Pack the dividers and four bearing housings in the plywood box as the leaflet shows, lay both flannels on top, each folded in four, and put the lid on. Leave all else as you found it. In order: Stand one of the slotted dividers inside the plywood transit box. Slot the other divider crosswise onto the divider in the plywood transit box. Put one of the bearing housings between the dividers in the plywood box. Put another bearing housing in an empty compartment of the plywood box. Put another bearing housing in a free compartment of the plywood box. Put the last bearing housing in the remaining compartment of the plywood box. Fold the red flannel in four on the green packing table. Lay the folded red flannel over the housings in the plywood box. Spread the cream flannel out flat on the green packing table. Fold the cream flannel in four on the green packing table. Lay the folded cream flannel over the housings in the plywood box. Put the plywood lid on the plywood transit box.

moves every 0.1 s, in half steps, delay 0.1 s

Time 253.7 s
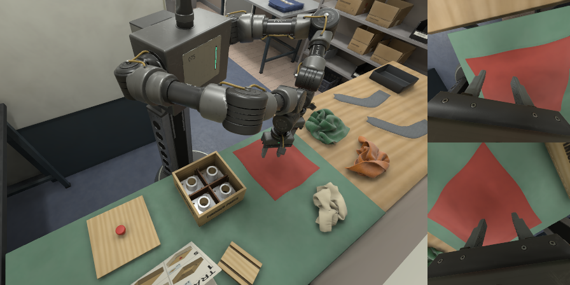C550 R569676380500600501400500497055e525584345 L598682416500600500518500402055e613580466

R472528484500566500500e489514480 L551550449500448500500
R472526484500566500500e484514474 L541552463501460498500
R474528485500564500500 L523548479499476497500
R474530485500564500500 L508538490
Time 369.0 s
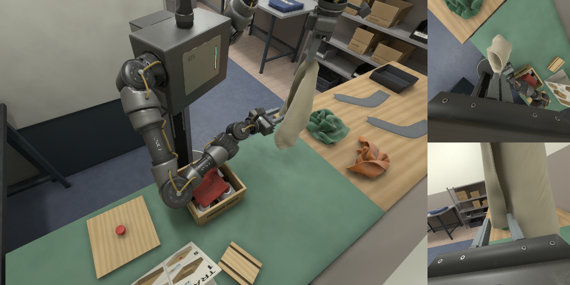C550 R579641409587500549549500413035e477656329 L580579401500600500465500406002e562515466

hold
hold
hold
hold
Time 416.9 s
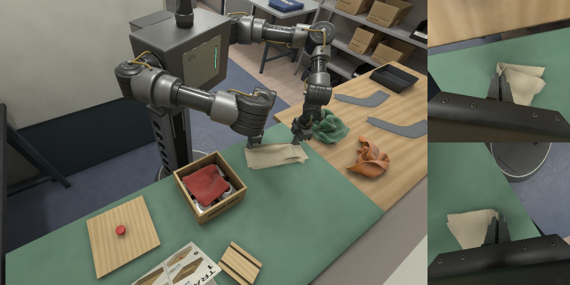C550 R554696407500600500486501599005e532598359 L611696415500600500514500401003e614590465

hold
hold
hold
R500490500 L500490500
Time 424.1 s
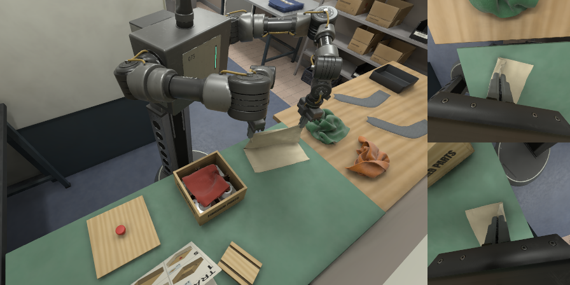C550 R549670405500600500473500596002e527578352 L611671422500600500527500404002e616580478

R484490534 L492490536e501478530
R491494518500498500500 L497496518500498500500e498486514
hold
L503500503
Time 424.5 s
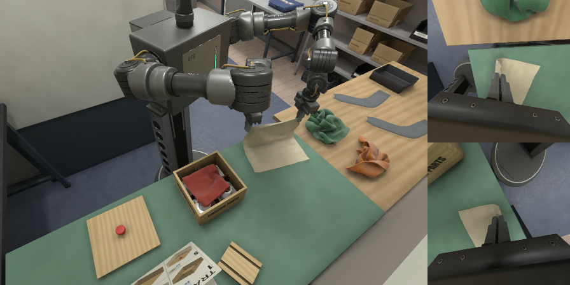C550 R547668411501600500472501596002e529576358 L609669429499600500528500404002e616576485

R496502499 L504502501
hold
hold
hold
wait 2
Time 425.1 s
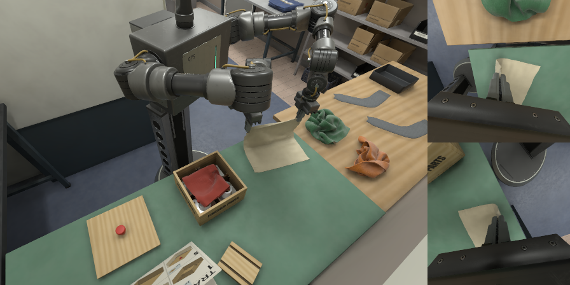C550 R547669411501600500472501596002e529576358 L610669429499600500528500404002e616576485

R500506483 L504504484
R503512467 L507512466
R508528443 L512528442
R514544428 L516546429503502499500
R517560421 L520560424
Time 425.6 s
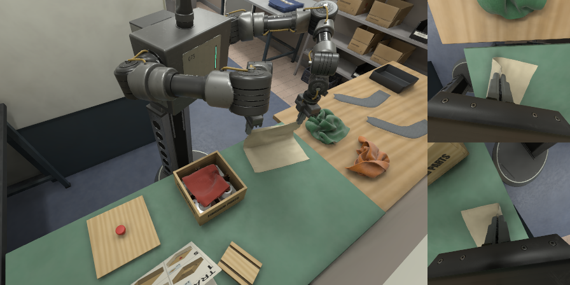C550 R548670406501600500472501596002e528577354 L610671424499600500528500404002e616577480

R517568425 L521568427
R518572429 L522570429
R516568433 L521568433
R514560439 L520560441
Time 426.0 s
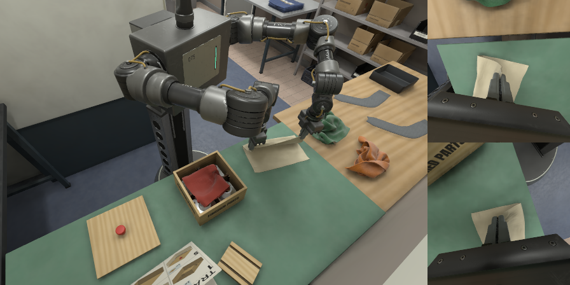C550 R552682392500600500472500596002e525586346 L614682410499600501527501404002e613586465

R512550444e486528475 L517552448499500497500
R511542451 L514542454
R509538456 L513538458
R507530466 L512530466
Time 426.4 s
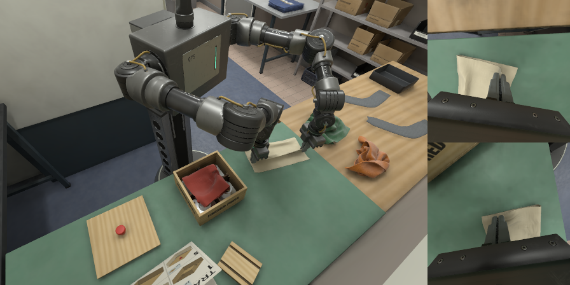C550 R555693381500600500472500596002e522593340 L617693399499600500528501404002e608595452

R505524472 L509524473
R502514484 L507514483
R499508491
L503502499
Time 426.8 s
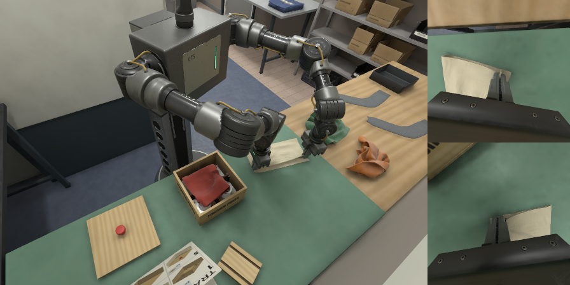C550 R556696377500600500472500596002e521595339 L618696395500600501527501404002e606598448

hold
hold
L500500500500500500500
L500500500
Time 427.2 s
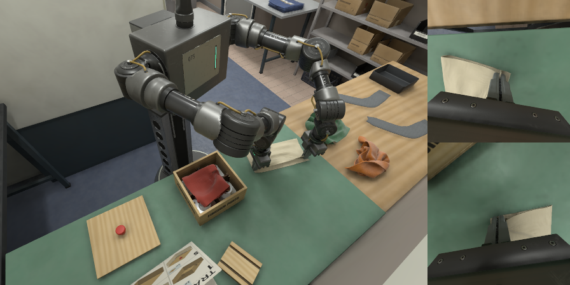C550 R556696377501600500472501596002e521595339 L618697395500600500527500404002e606598448

hold
hold
R498502499499502502526 L501502498500500500526
hold
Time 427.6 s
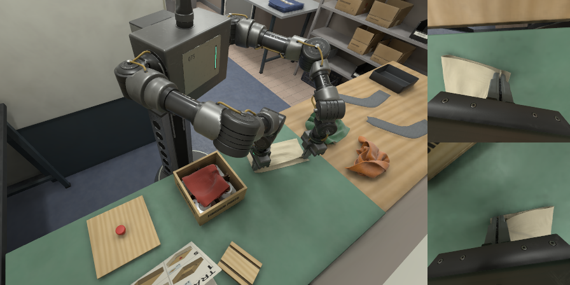C550 R556696377501600500472501596002e521595339 L618696395499600500527500404002e606598448

R498502499
L500500500
hold
R503496488 L502496490
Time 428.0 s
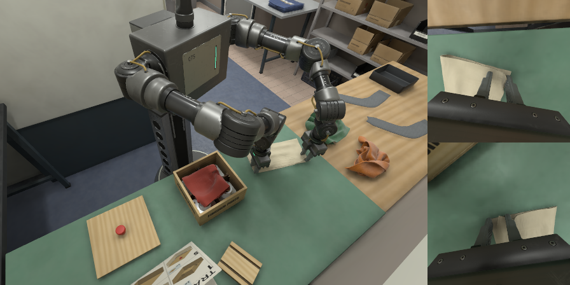C550 R556697377500600499473501596028e521596339 L618697395499600500528500404028e606598448

R507490473 L509490473
R510472465 L510474465
R508454469 L508454469
R506448479 L505446478501500498500
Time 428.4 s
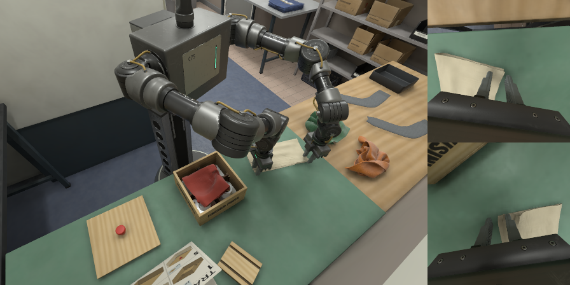C550 R557692371500600499473500596028e519592337 L620692389499600500527500404028e603597443

R502454490 L503454488
R501472496 L501474496
L503490499
hold
